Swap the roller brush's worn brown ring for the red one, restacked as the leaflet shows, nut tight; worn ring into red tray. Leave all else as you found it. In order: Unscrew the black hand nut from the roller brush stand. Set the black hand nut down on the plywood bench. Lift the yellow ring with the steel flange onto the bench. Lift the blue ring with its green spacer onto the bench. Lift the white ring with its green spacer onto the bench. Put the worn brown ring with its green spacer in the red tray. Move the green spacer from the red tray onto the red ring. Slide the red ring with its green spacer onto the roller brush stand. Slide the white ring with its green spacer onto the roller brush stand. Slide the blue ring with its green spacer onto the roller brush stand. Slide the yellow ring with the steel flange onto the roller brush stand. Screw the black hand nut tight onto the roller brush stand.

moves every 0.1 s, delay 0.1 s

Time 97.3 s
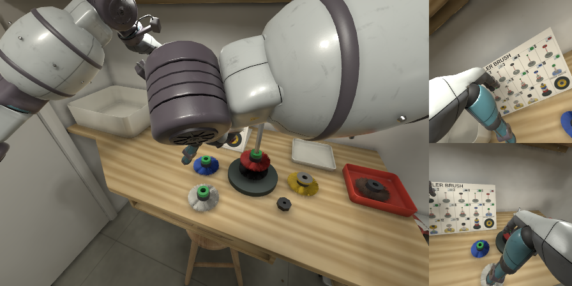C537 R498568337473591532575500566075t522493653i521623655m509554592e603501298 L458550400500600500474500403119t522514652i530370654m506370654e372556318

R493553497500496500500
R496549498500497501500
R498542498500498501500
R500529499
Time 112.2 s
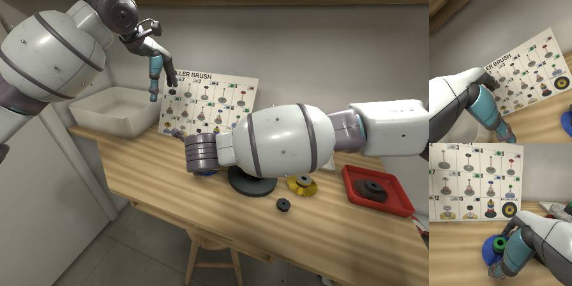C537 R495612370470591529570500571057t522505653i521611655m509555579e598531307 L458551401500600500474500403119t522514652i530370654m506370654e371556318

R502453499
R503447499
R504447499e507467491 Le500500500
R506447498
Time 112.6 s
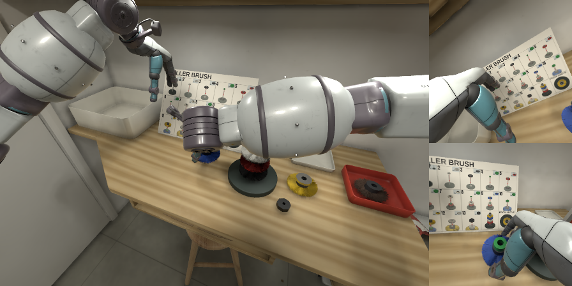C537 R496594370470591530570500571057t522505653i521611655m509555579e601521305 L458551401500600500474500403119t522514652i530370654m506370654e371556318

R508447497
R512448496
R515449496
R520451494
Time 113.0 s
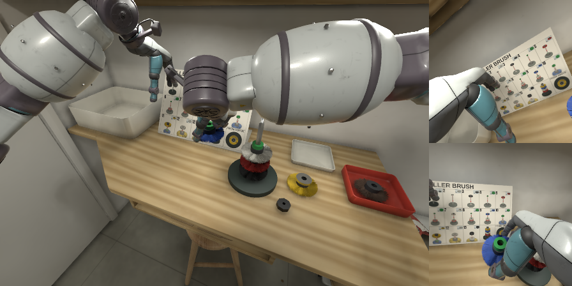C537 R499571368470591530570500571057t522505653i521611655m509555579e605508300 L458551401500600500474500403119t522514652i530370654m506370654e371556318

R526455492e522476477
R533462490
R539468489
R546480487
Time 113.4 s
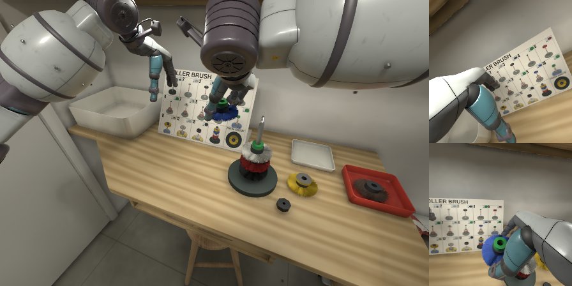C537 R510552365470590530570500571057t522505653i521611655m509555579e615499290 L458551401500600500474500403119t522514652i530370654m506370654e371556318

R548490486
R545499487e536505467
R538503489e529505471
R524507493
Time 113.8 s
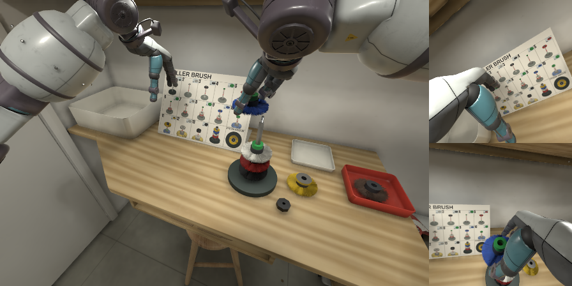C537 R529547360469590530570500571057t522505653i521611655m509555579e630500276 L458551401500600500474500403119t522514652i530370654m506370654e371556318

R510508497
R502505500
hold
R500500500
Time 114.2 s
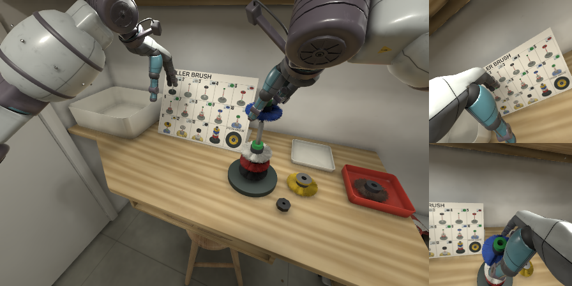C537 R536549358470590530570500571057t522505653i521611655m509555579e636502271 L458551401500600500474500403119t522514652i530370654m506370654e371556318

hold
hold
hold
R500503499
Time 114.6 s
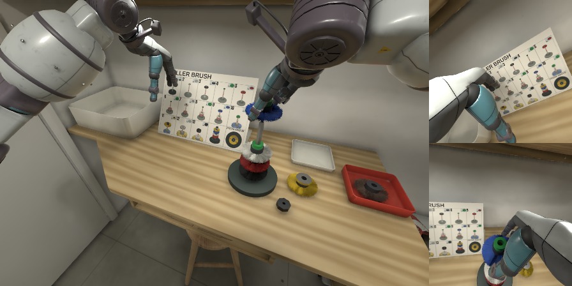C537 R536549358470591530570500571057t522505653i521611655m509555579e636502271 L458551401500600500474500403119t522514652i530370654m506370654e371556318

R500507498
R501511498
R501512499
R500512500
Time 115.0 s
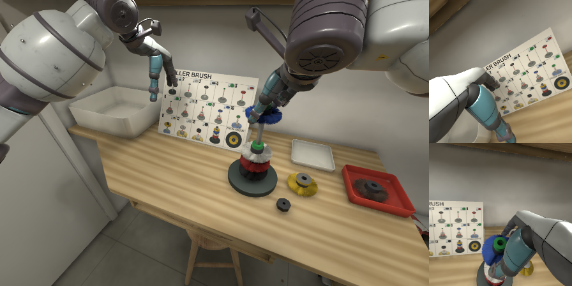C537 R536552357470591530570500571057t522505653i521611655m509555579e636503271 L458551401500600500474500403119t522514652i530370654m506370654e371556318

R500512500
R500510500
R500508500
R500504500
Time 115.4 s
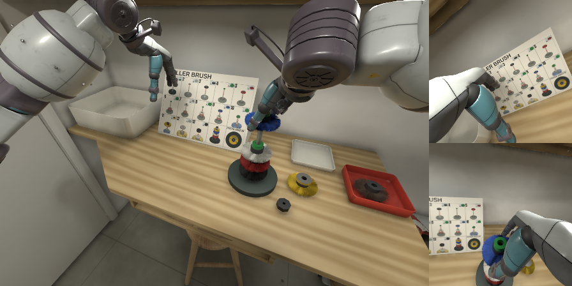C537 R536557357470591530570500571057t522505653i521611655m509555579e637506272 L458551401500600500474500403119t522514652i530370654m506370654e371556318

R500502500
hold
hold
R500507500
R500516500e500505502
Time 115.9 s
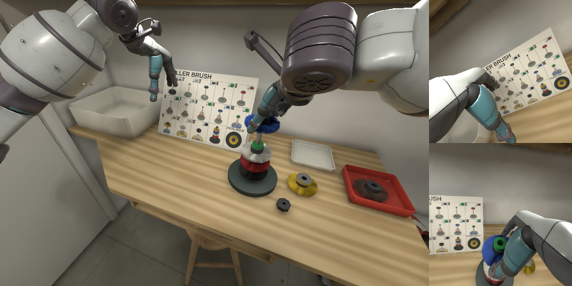C537 R536558357470591530570500571057t522505653i521611655m509555579e637506272 L458551401500600500474500403119t522514652i530370654m506370654e371556318

R500526500e500511504
R500530500e499513505
R500528500
R500520500
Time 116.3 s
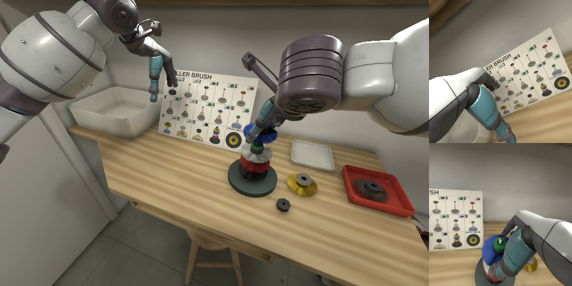C537 R536568357470591530570500571057t522505653i521611655m509555579e637511274 L458551401500600500474500403119t522514652i530370654m506370654e371557318

R500513500
R500509500
hold
hold
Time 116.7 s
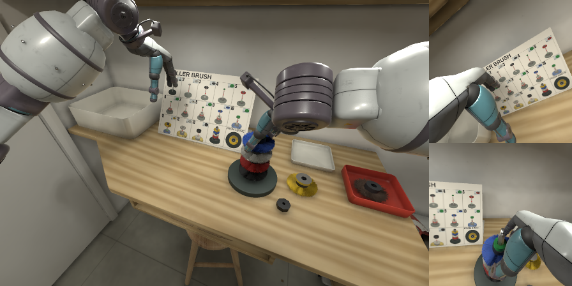C537 R536575357470591530570500571057t522505653i521611655m509555579e637514275 L458551401500600500474500403119t522514652i530370654m506370654e371557318

Rt500517500i501483500
Rt500506500i500494500
R500500500t500499500i500501500
hold
Rt500499500
R500499500i500500501
R500491500t500497500i500502500
R500480500t500492500i500507500m500499504
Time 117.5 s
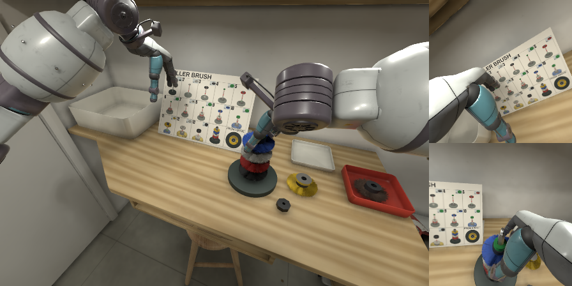C537 R536574357470591529570500571061t522503653i521614655m509555579e637514275 L458551401500600500474500403119t522514652i530370654m506370654e371557318

R500468500t500490500i501509500m500500507
R500461499m500500507e497477494
R500457500i500502500m500500508
R500458500m500500506
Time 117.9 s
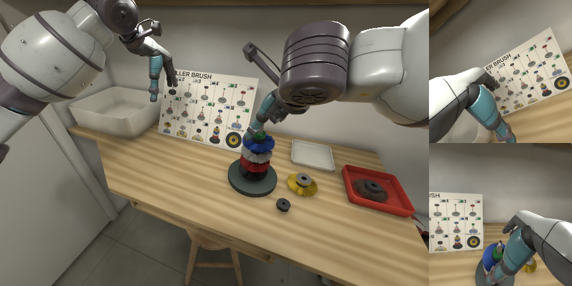C537 R536560357470591530570500571076t522493653i522623655m509555586e637508273 L458551401500600500474500403119t522514652i530370654m506370654e371556318

R506467499m500500505
R515477497
R530488493
R542495491e526505465
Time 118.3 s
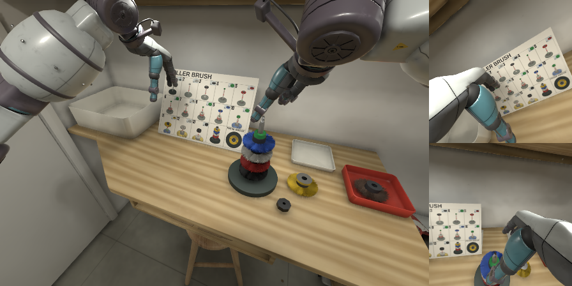C537 R540547356470591530570500571076t522492653i521623655m509555592e638502269 L458551401500600500474500403119t522514652i530370654m506370654e372556318

R549505489
R549513489
R545525491
R539533493e521523467
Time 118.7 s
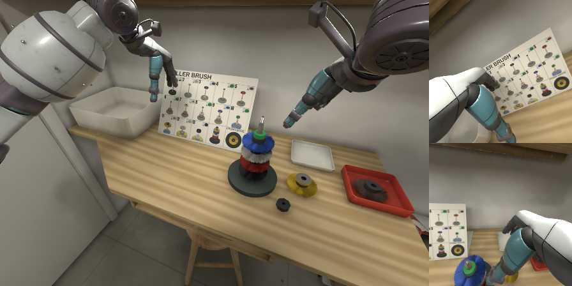C537 R560551352470590530570500571076t522492653i521623655m509555592e650508253 L458551401500600500474500403119t522514652i530370654m506370654e371557318

R531542494e517524473
R524545495e512523480
R519549496e509524486
R514551498e507523491
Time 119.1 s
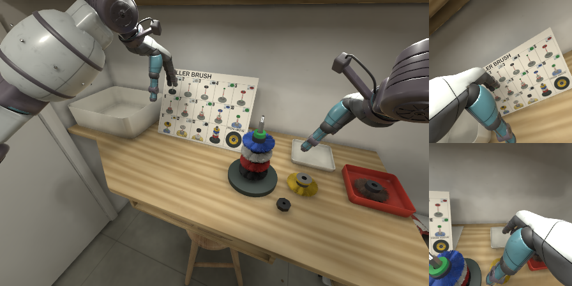C537 R572568349470591530570500571076t522492653i521623655m509555592e658517241 L458551400500600500474500403119t522514652i530370654m506370654e371556318

R509552498
R506552498
R504547500
R502540500e499516504
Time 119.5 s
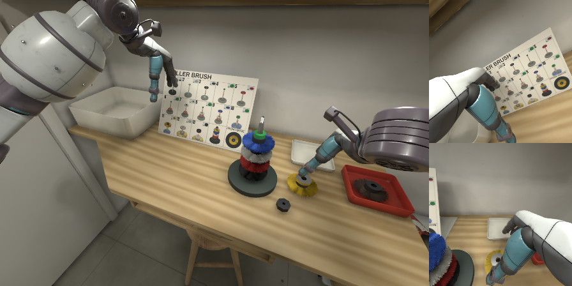C537 R576590348470591529570500571076t522492653i521623655m509555592e660528238 L458551401500600500474500403119t522514652i530370654m506370654e371557318

R501527500
R500515500
R500505500
hold
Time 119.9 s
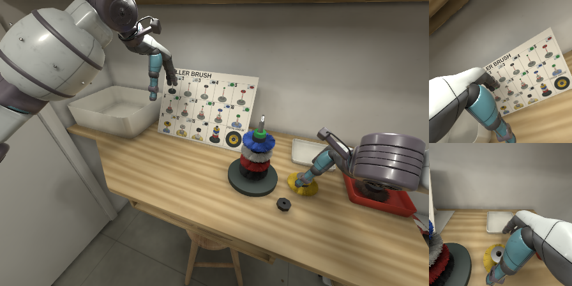C537 R576599348470591530570500571076t522492653i521623655m509555592e660532238 L458550400500600500474500403119t522514652i530370654m506370654e371556318

hold
hold
R501509499
R502518498
R501525498
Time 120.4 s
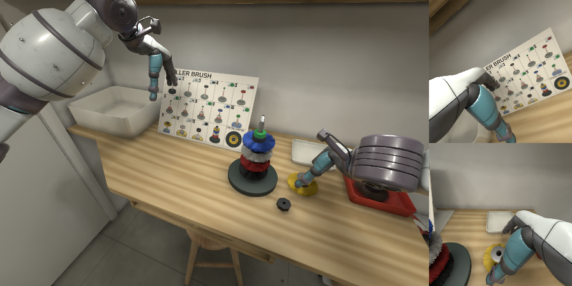C537 R577600348470591530570500571076t522492653i521623655m509555592e660533239 L458550400500600500474500403119t522514652i530370654m506370654e372556318

R500525500
R500521500e498508503
R500513500e499501502
R500505500e499501501
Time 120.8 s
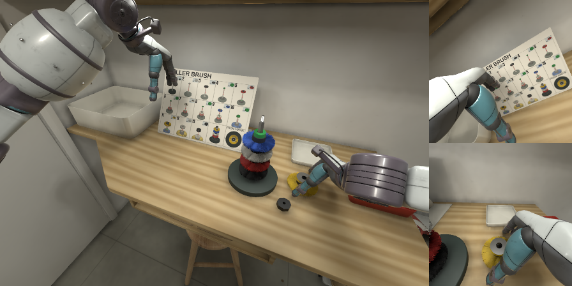C537 R577611347470591529570500571076t522492653i521623655m509555592e660538239 L458551400500600500474500403119t522514652i530370654m506370654e371556318

R500503500e500503500
hold
hold
Rt500502500
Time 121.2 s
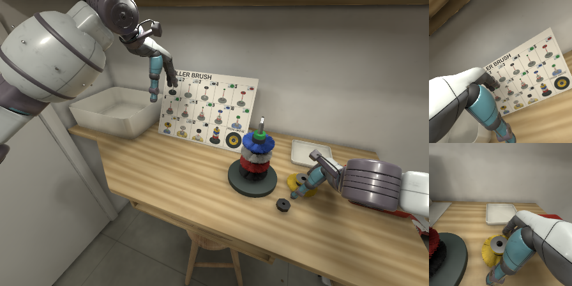C537 R577613348470591530570500571076t522492653i521623655m509555592e660539240 L458552401500600500474500403119t522514652i530370654m506370654e371557318

Rt500506500i500496500
Rt499509500i500493500
Rt499510500i500491499
Rt500511500i500491499
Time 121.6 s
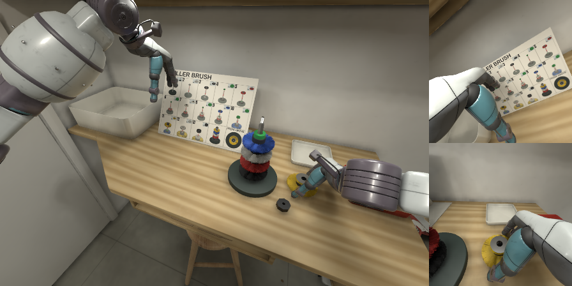C537 R577613348470591530570500571065t521500653i521617655m509555592e660539240 L458552401500600500474500403119t522514652i530370654m506370654e371557318

Rt500505500i500491500
Ri500497500
Rt500511501i501489501m500500498
Rt501520501i502481501m500499496
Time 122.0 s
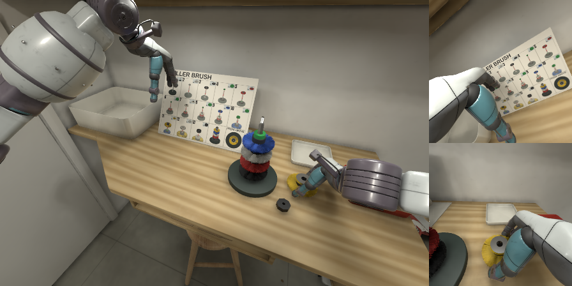C537 R577613348470591529570500571060t522503653i521612654m509555592e660539240 L458552401500600500474500403119t522514652i530370654m506370654e371557318

Rt500524500i502479500
R500500500t500524499i502478500m500500496
Rm500500496
Rm500500496
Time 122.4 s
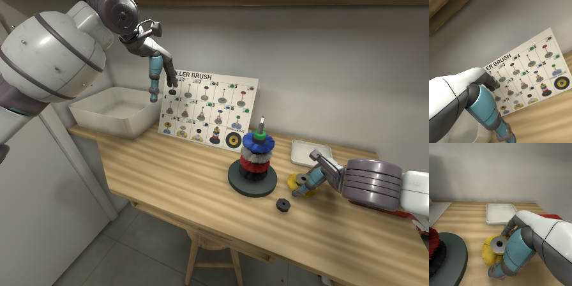C537 R577613348470591529570500571057t522505654i522611655m509554587e660539240 L458552401500600500474500403119t522514652i530370654m506370654e371557318

Rm500500496
hold
R500499500m500500496
R500490500
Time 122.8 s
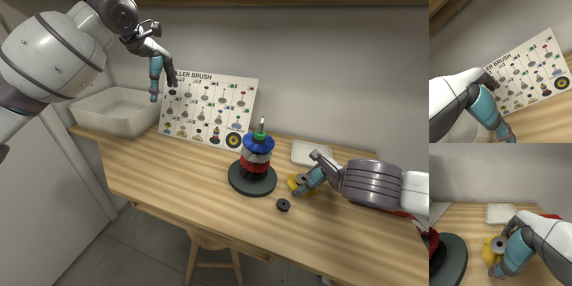C537 R577613348470591529570500571057t522505653i522611655m509554583e660539240 L458552401500600500474500403119t522514652i530370654m506370654e371557318

R500478500
R499463500m500501498e501481497
R498452500
R497447500
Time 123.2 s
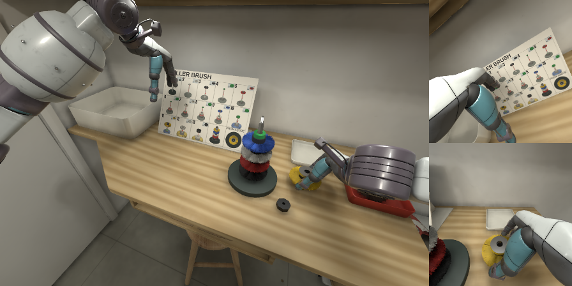C537 R577602348470591530570500571057t521505653i522611655m509555580e660535239 L458551401500600500474500403119t522514652i530370654m506370654e371556318

R496446500
R494446501e497475503
R491447502e495474505
R487448503e492473510
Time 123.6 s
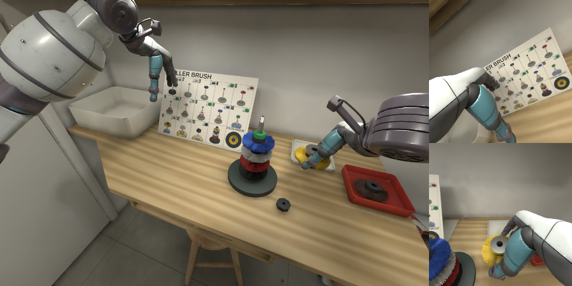C537 R575579348470591530570500571057t521505653i522611655m509555579e660526238 L458551401500600500474500403119t522514652i530370654m506370654e371556318

R484449504
R479451505
R474455506
R466461508e480472529
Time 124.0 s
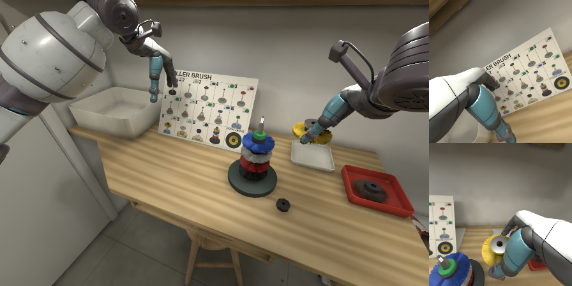C537 R567559350470591530570500571057t521505653i522611655m509555579e657516243 L458552401500600500474500403119t522514652i530370654m506370654e371557318

R460468510t502523499m500501500
R454480511
R451490512
R454499511e469487539
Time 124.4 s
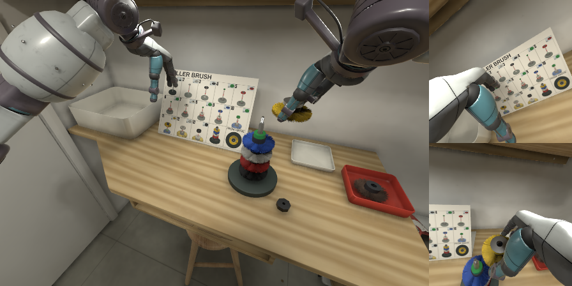C537 R550547354470591530570500571058t521505653i522611655m509556579e647505257 L458551401500600500474500403119t522514652i530370654m506370654e371557318

R461503509500500500500e472489532
R476506505
R490507502
R499505500
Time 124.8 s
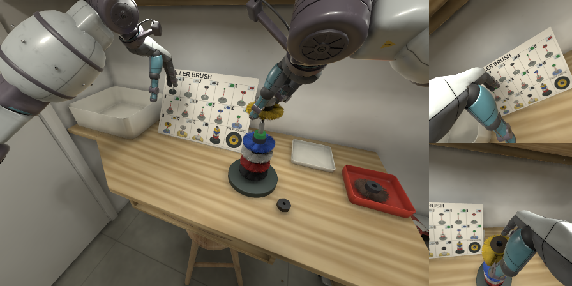C537 R536548357470591529570500571058t522505653i522611655m509556579e636501271 L458551401500600500474500403119t522514652i530370654m506370654e372556317

hold
hold
hold
R501503499
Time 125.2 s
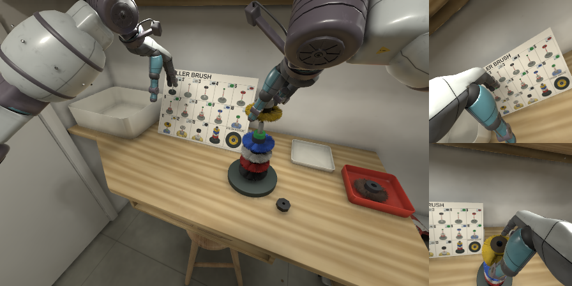C537 R536550358470591529570500571058t522505653i522611655m509556579e636502271 L458551401500600500474500403119t522514652i530370654m506370654e371556318

R502507498
R502510498
R501511499
R500512500
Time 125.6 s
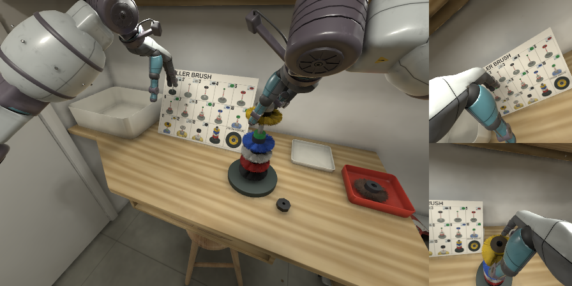C537 R536553357470591529570500571058t522505653i522611655m509556579e636503271 L458551401500600500474500403119t522514652i530370654m506370654e371556318

R500512500
R500510500
R500508500
hold
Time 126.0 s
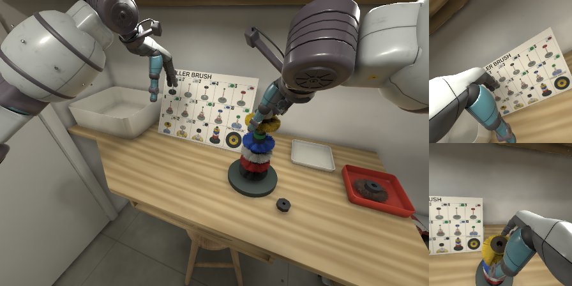C537 R536557357470591529570500571058t522505653i522611655m509556579e637506272 L458551401500600500474500403119t522514652i530370654m506370654e371556318

hold
hold
hold
R500508500
R500516500e500505502
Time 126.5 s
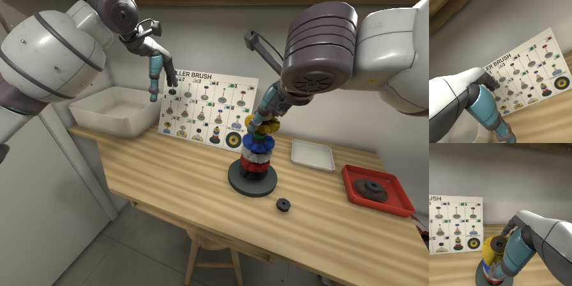C537 R536558357470591529570500571058t522505653i522611655m509556579e637506272 L458551401500600500474500403119t522514652i530370654m506370654e371556318

R500517500
R500511500
R500506499
hold
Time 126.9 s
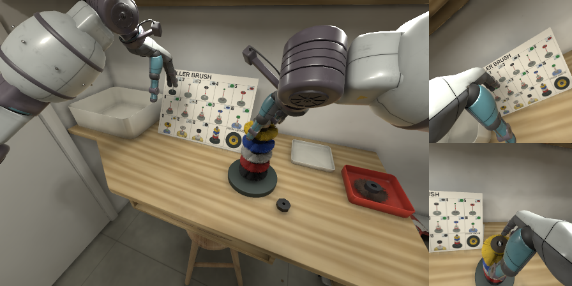C537 R536564357470591529570500571058t522505653i522611655m509556579e637509273 L458551401500600500474500403119t522514652i530370654m506370654e371557318

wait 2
Rt501521500i501479500
Rt500510500i500490500
R500500500t499500500i501500500
Rt500499500i500501500
